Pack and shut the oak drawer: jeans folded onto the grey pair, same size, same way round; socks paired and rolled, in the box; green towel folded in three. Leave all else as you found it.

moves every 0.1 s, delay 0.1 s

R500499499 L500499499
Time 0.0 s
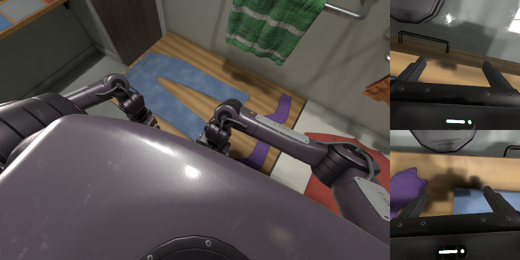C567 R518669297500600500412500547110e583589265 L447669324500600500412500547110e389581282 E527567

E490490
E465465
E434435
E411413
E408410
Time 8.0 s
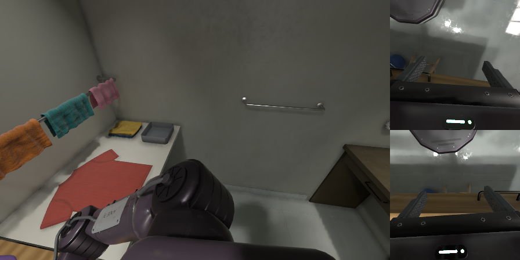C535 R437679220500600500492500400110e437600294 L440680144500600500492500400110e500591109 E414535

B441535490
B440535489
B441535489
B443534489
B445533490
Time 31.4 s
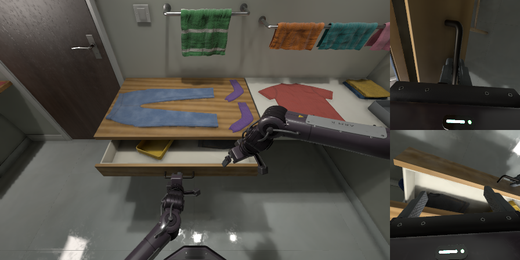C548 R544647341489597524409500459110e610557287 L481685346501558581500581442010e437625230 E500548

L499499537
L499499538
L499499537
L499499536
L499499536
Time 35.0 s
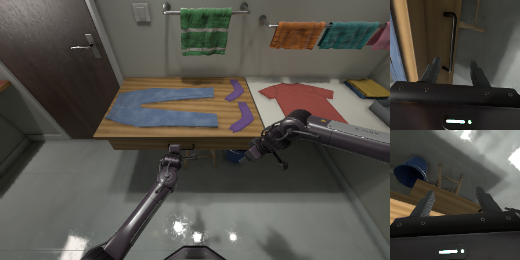C548 R560651346485595527420504440078e617557276 L476672367500574567501567426055e441624247 E500548

R508501502501497500497 L485490488489499499500
R508501502501497500500 L483490489490499500500
R507501502501497500497 L481491489490499500500
R507502502501497500500 L479491489489499500500
R507502502501497500497 L478490489489499499500
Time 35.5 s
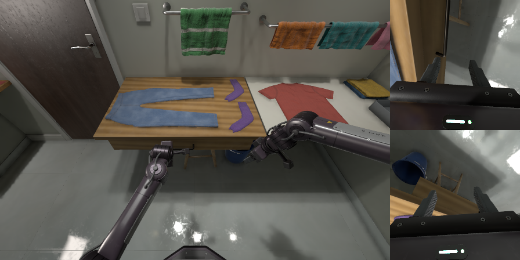C548 R564652348483594528424505436072e619557274 L467667361499586551503551414055e441625246 E500548

R508501503501497499500 L476490490490499499500
R508500503501497499496 L475491490490499500500
R507501502501497500500 L473490491490499500500
R507501502501497500497 L471490492490499499500
R507501502501497500500 L470490493489499499500
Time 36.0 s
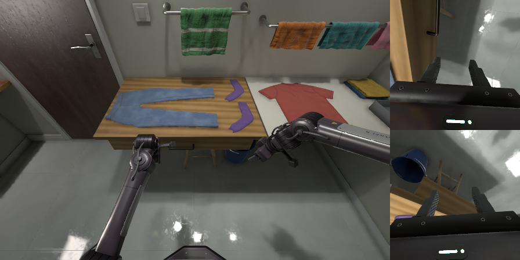C548 R569653350482594528428507431062e619557273 L453662356499594534505534406055e443624248 E500548

R507501503501497500497 L469490493489499500500
R507501503501497500500 L467490493490499500500
R508501502501497500497e499498502 L465490494490499500500
R508501502501497499500 L465489495490499500500
R507500502501497500500 L466490496490499500500
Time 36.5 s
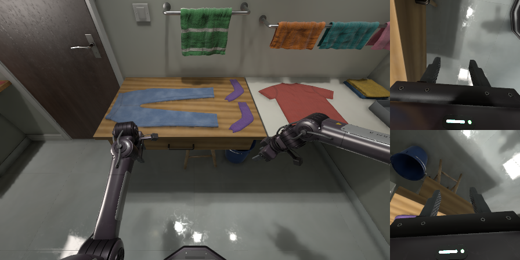C548 R574655352480594529432508427056e620556272 L435657353499599514507514401055e441622257 E500548

R504500501501498500500 L478494497494499500500
hold
hold
L500499499500500500500
hold
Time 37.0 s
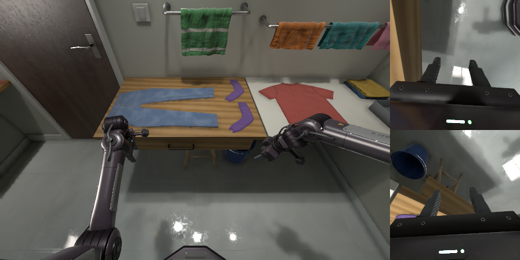C548 R575655352480593529433508426056e620557272 L430655353499600509507509401055e439621260 E500548

hold
R498499500
hold
R499499500
hold
hold
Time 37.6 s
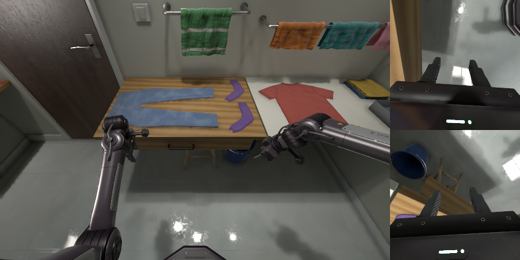C548 R575655352480593529433508426056e620557272 L430655353499600509507509401055e439621260 E500548

hold
R500497499 L499498499
R500491499e498492503 L499492499e502492503
R499483499e498483503 L499483499e502483503
R499476499e498479503 L500476499e500478503
R499473498e499478501 L500473499e499478504
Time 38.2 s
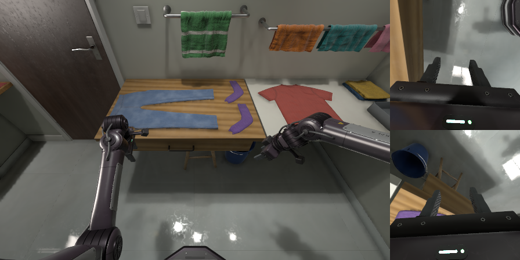C548 R575654352480593529433508426056e620556272 L430654352499600509508509401055e440621260 E500548

R499476499e499480502 L499477499e499479503
R499479499e498481503 L499480499e500479503
R499480499e498481503 L499481499e500479502
R499480499e498481503 L500481499e500479502
R499485499e497483504 L500486499e500479501
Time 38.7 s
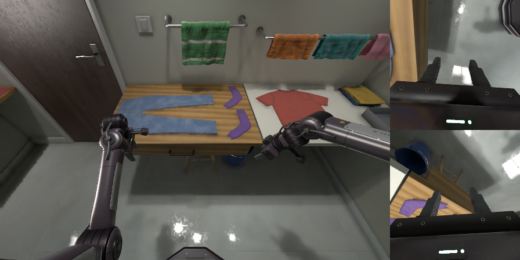C548 R575653352480594529433508426056e620556272 L430654353499600509507509401055e440621260 E500548

Re497492504 L499494499
hold
hold
hold
hold
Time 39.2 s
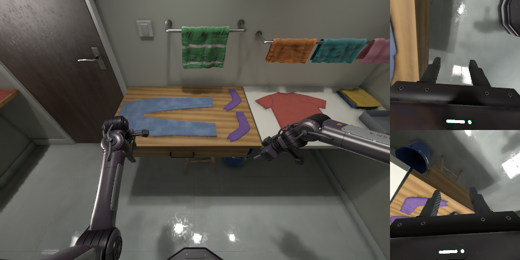C548 R575655352480594529433508426056e620557272 L430656353499600509507509401055e440621259 E500548

hold
B503501500
B507503500
B512505500
B518506500
B523508500
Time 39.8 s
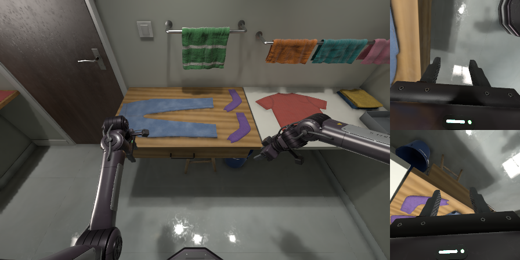C548 R574655353480593529433509426056e619557275 L430656353499600509507509401055e439621262 E500548

B527510500
B531512499
L499499498 B535513499
B538514499
B541515500
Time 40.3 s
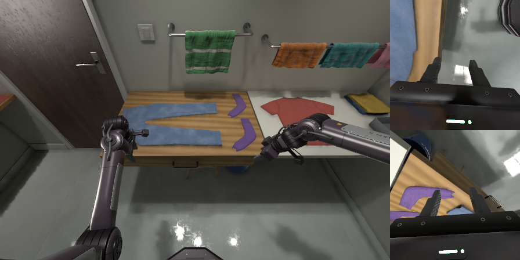C548 R574655353480593529433508426056e619557275 L430656353499600509507509401055e439621262 E500548

B545517500
B547518500
B549518499
B551518499
B552519499
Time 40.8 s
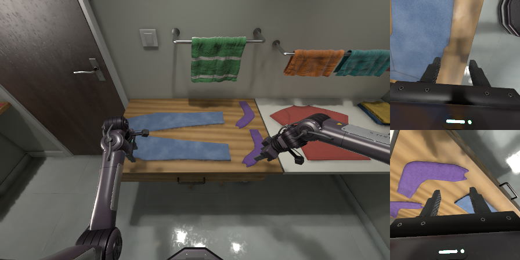C548 R575655353480594529433508426056e619557275 L430656353499600509507509401055e439621263 E500548

B552520500
B551520500
B551519499
B551519499
B549518499
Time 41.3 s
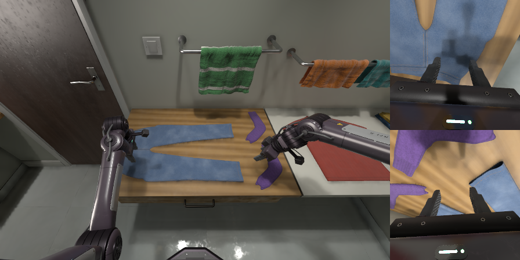C548 R575655352480594529433509426056e619557275 L430656352499600509507509401055e439621262 E500548

B547517500
B545516500
B542516499
B538515499
B535513500
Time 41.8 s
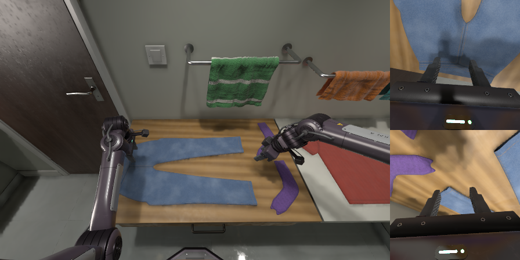C548 R575655352480594529433508426056e619557273 L430656352499600509507509401055e439621261 E500548

B531511500
B527510499
B522508499
B517507500
B513505500
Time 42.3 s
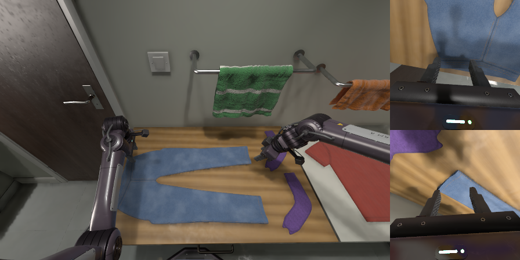C548 R575655352480594529433508426056e620557271 L430656352499600509507509401055e440621258 E500548

B508503500
hold
hold
hold
hold
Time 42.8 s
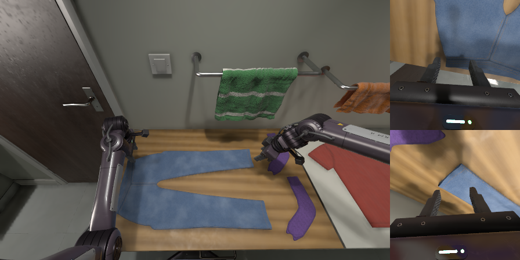C548 R575655352480593529433509426056e620557272 L430655352499600509507509401055e440621259 E500548

hold
hold
E500505
E500513
E500519
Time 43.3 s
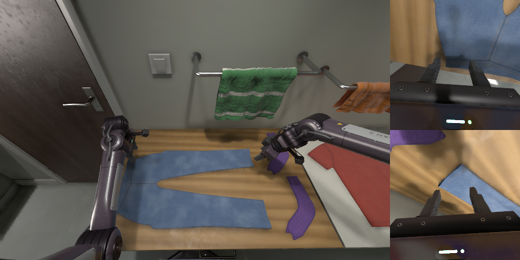C548 R575655352480594529433508426056e620557272 L430655353499600509507509401055e440621260 E500549

hold
hold
hold
hold
hold
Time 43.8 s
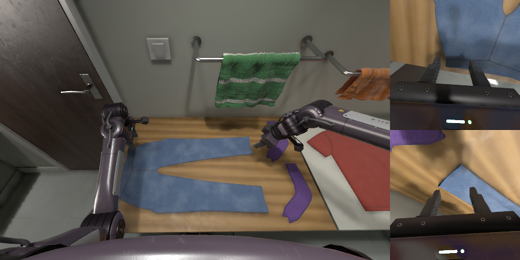C552 R575654353480593529433508426056e620556273 L430654354499600509507509401055e440620261 E500552

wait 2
R496507510500500501500 L498508502499498500500
R493515521499499501500 L497516505498497500500
R491518524499499501500 L496519506498496499500
R491517523499499502500 L495518506499496499500
R493515519 L496516504499496500500
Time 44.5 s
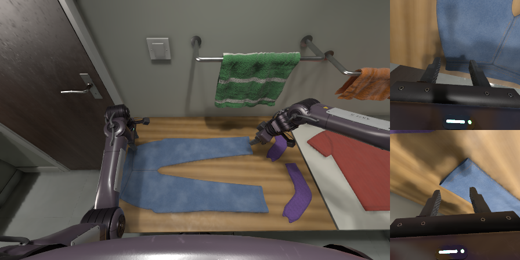C552 R572661363477593527434505425056e613560282 L429662356500600506513506401055e440619263 E500552

R494513516500500501500 L497514503498496500500
R494512515500500502500 L498514502498496500500
R495513513499499502500 L498513503499496500500
R496512511499499501500 L498513502499496499500
R496511508499499501497 L498512501498496499497
